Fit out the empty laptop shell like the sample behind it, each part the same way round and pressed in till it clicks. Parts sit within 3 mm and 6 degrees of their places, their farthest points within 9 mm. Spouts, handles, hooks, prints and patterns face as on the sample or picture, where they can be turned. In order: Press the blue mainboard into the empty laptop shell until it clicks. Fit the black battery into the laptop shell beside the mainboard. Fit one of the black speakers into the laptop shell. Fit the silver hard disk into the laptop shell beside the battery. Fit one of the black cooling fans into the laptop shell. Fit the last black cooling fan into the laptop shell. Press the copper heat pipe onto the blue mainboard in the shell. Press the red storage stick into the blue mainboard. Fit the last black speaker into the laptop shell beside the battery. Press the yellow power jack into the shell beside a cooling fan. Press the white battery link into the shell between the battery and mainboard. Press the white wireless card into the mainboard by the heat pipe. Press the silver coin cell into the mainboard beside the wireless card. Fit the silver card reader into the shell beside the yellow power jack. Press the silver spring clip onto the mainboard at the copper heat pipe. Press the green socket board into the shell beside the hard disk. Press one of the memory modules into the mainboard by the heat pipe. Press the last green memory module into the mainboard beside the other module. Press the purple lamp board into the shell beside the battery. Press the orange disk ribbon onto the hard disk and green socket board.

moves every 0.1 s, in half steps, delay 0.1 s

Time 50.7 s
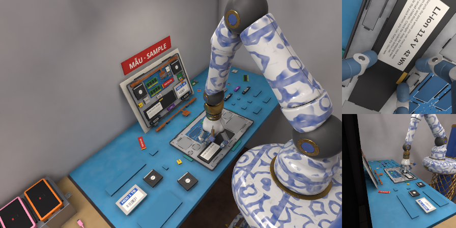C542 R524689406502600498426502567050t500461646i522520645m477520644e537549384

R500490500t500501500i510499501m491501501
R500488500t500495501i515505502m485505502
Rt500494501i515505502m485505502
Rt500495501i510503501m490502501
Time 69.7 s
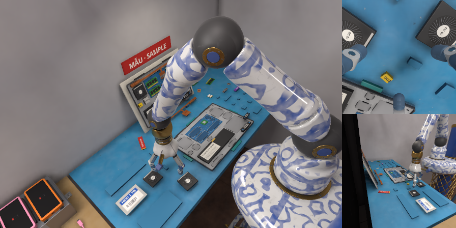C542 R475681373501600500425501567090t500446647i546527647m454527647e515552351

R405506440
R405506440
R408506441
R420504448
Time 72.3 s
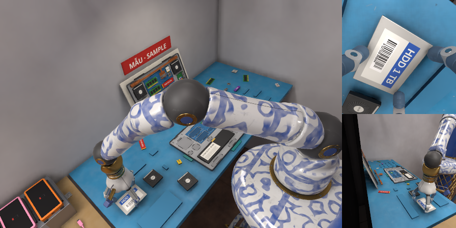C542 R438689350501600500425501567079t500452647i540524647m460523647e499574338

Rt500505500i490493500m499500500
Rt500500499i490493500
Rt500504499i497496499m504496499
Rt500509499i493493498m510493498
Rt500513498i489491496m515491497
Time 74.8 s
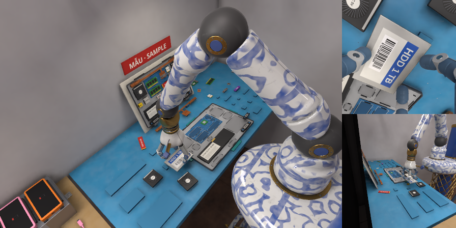C542 R485679387500600500425500566064t500452647i528522645m472522646e520549359

R586500568
R586500568500502497500
R588502566
R588502566
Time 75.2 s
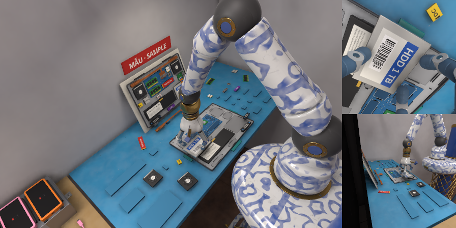C542 R504679401501600499426501567064t500452647i528522645m472522646e529546370

R586502568
R586504568
R588504566
R588504566
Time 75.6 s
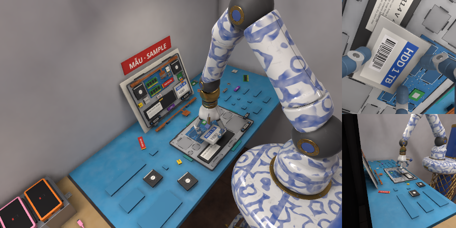C542 R523680416501600499426501567064t500452647i528522645m472522646e539546381

R586506568
R583510565499500499500
R574514554
R559514544
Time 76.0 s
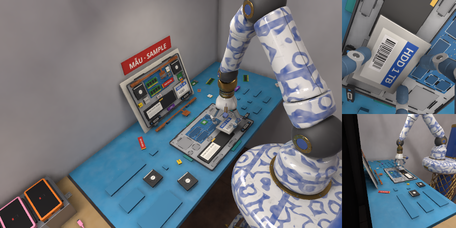C542 R541682430501600498426502567064t500452647i528522645m472522646e549548391

R538512530
R523510519
R511504509
hold
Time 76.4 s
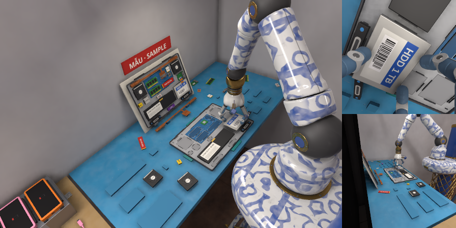C542 R549685436501600498426502567064t500452647i528522645m472522646e555551397

hold
hold
R500506500
R500512500501500501500
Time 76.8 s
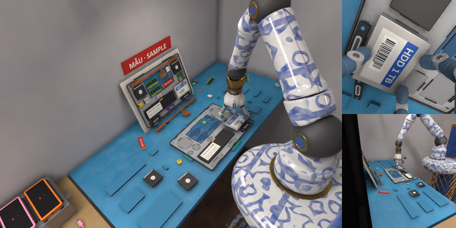C542 R549685436501600499426502567064t500452647i528522645m472522646e555551397

R500512500
R500510497501500501500
R500510500
R500510500
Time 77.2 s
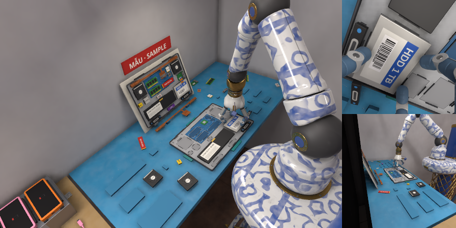C542 R549688436500600500426500567064t500452647i528522645m472522646e555553399

R500512500
R500518500
R500524500
R500528500
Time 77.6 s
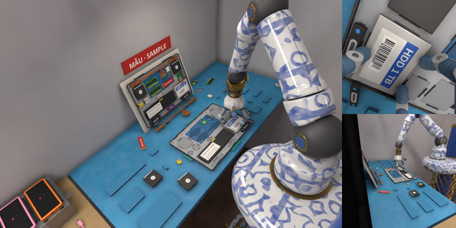C542 R549689436501600499426501567063t500452646i527522645m473522645e555553400

R501526499
hold
R500516500
R500508500i497494499m504494499
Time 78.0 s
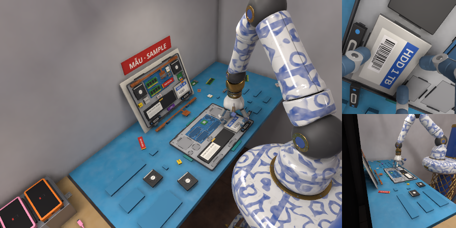C542 R549689436501600499426502567063t500452646i527522645m473522645e554554400

R500498500t500509500i502497501m498497500
R500488500t500500501i512503502m488503502
R500488500t500493501i519507502m481507502
Rt500492500i519507501m481507501
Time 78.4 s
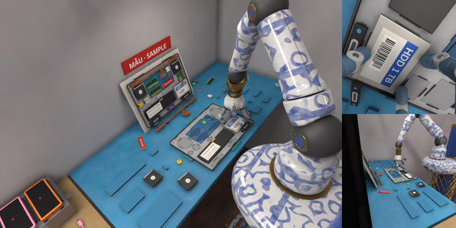C542 R549688436501600499426501567069t500452647i533523646m467523646e555553399

Ri512504500m488504500
Rt500498500i505500500
Rm498499500
R500494500
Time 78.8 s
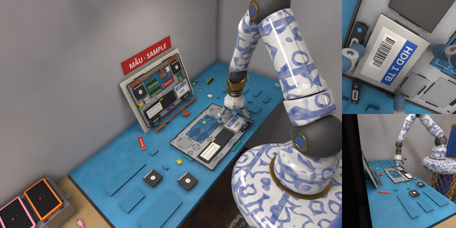C542 R549687436500600500426500567095t500445647i548528647m452528647e555552399

R499488499t500503500i498499500m502499500
R490482492t500505500i496498500m504498500
R480480483
R462484473t500503500i496498500m504498500
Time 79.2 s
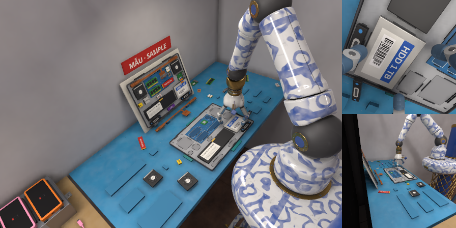C542 R548684435500600500426500567089t500448647i546526647m454527647e555551397

R448490461t500504500i496498500m504498500
R433492450t500504500i496498500m504498500
R422494441i496498499m504498499e445490458
R415494437t500510499i487492498m514492498
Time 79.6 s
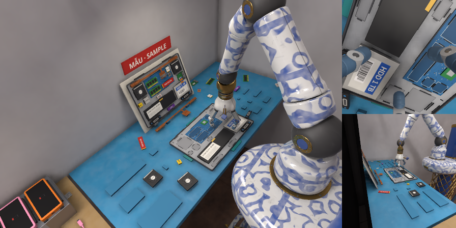C542 R535682426500600500426500567080t500453647i542524647m458524647e549548391

R414494435t500504499i496497499m504498499
R415494437t500498500i502501501m498501501
R417496435
R415496437
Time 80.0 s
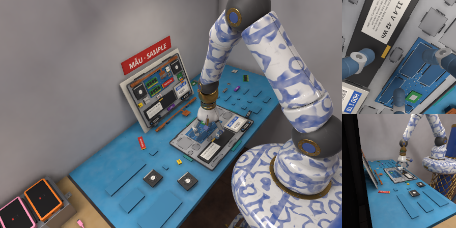C542 R517681412501600500426500567071t500455646i537521646m462522646e537546380

R415498437t500499500i502501500m498501500
R415500437
R417502435
R415502437
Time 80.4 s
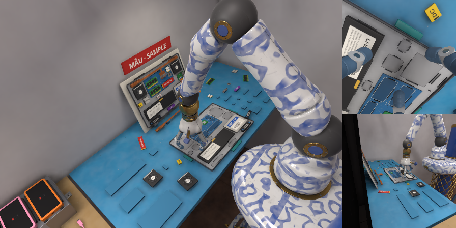C542 R498681398501600500426501567077t500453647i540523647m460523647e527547369

R415502437
R415504437
R417506435
R417506435
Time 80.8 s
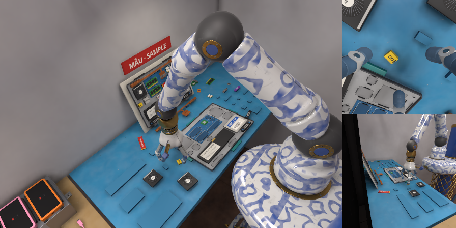C542 R480681384501600500426501567077t500453647i540523647m460523647e518551359

R419506438
R430506447
R445506458
R463506471
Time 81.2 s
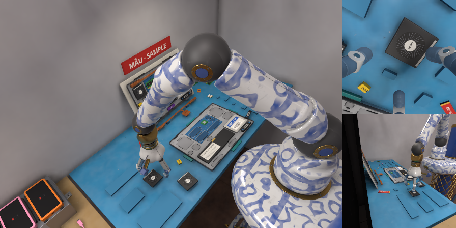C542 R463683371501600500426501567077t500453647i540523647m460523647e510557350

R477506483
R488502492
hold
hold
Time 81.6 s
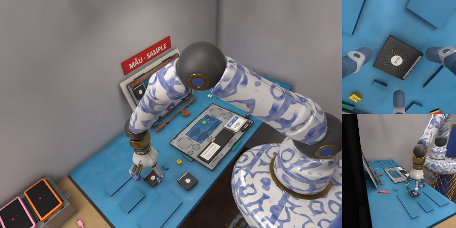C542 R459684368501600500426501567077t500453647i540523647m460523647e508560347

hold
R501508501
R501516501
R500520500
R500520500
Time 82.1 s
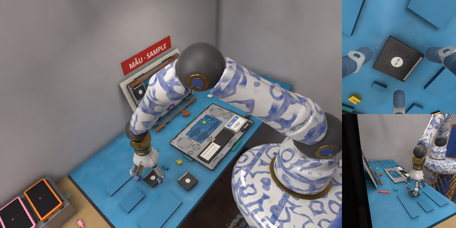C542 R459686368501600500426501567077t500453647i540523647m460523647e507561348

R500516500
R500512500
R499506501
R499504501
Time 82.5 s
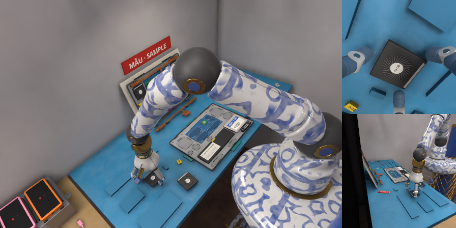C542 R459689368501600500426501567077t500453647i540523647m460523647e506563348

hold
hold
Rt500503500i497499500m502498500
Rt500508500i493496500m507496500
Rt500512500i489494500m510494500
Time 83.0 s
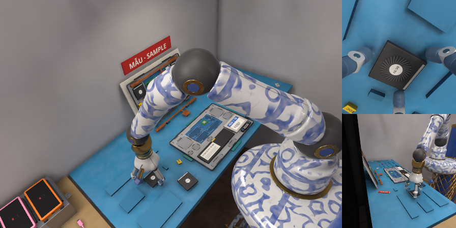C542 R459690368501600500426501567076t500454647i540523647m460523647e505563348

Rt500511500i490494500m510494500
Rt500501499i496498499m504498499
Rt500504498i492496497m508496497
Rt500507497i488494496m512494496
Ri489494497m511495497
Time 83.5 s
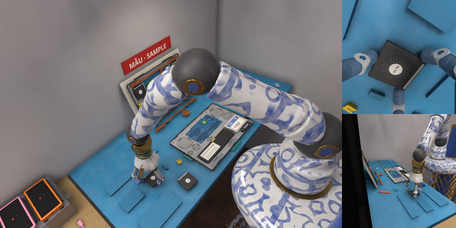C542 R459690368501600500426501567063t500461646i535519647m465520647e505563348

hold
hold
R501494501i489495497
R503486503
R508480509
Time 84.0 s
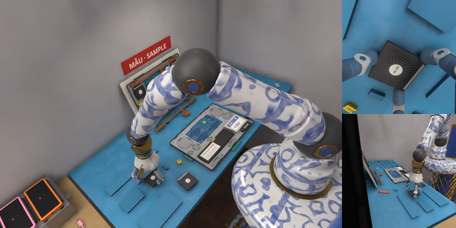C542 R459690368501600500426501567062t500462646i535519646m465520646e505563349

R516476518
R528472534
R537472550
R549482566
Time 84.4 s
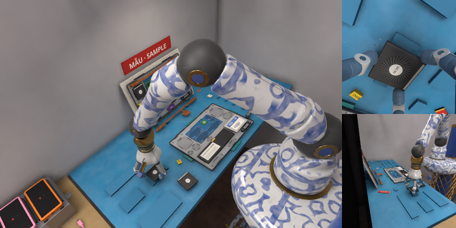C542 R462684373500600500426500567062t500462646i534519646m465520646e509559351

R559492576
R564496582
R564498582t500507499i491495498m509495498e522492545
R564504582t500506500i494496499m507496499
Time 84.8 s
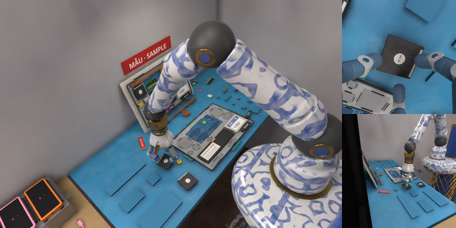C542 R474682388500600500426500567045t500468644i525515644m474515644e515554361

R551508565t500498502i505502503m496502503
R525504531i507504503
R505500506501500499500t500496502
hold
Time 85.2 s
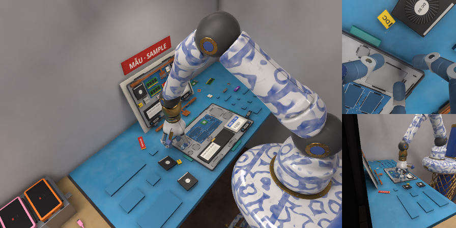C542 R484683401500600499426501567044t500469646i526515646m474515646e519554369

hold
R499500499500494500500t500499500
R499500496501486501500t500493500i506503501m494503500
R496500493503476503500t500490500i509505501m491505500
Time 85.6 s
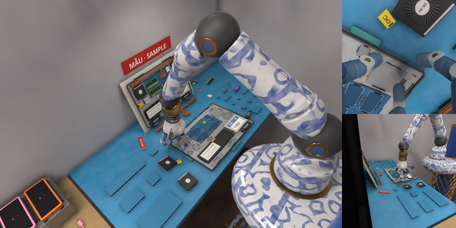C542 R484683401501600500424501565049t500468647i528516646m472516647e519554368

R493498490501468504500i508504500
R494498487501464504500
R491500487501464504500
R488500484501464504500
